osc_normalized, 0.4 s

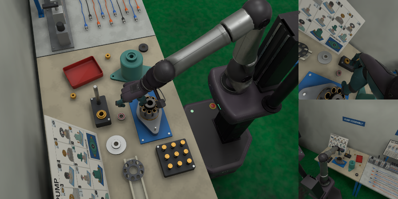R 564 55 1013, 1 -5 -100, 99 -11 1, 36, tips 15 10 117, 15 79 111, 6 44 74, -10 40 66, -21 39 60. Base. Camera 686 576 2022, -17 -46 -87, -96 28 4

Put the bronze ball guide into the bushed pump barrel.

[0.470, -0.170, -0.285, -0.196, 0.027, 0.108, 0.41, 0.002, 0.017, -0.009, 0.005, -0.016, -0.005, 0.000, 0.000, 0.000, 0.000, 0.000, 0.000, 0.000, 0.000, 0.000, 0.000, 0.000, 0.000]
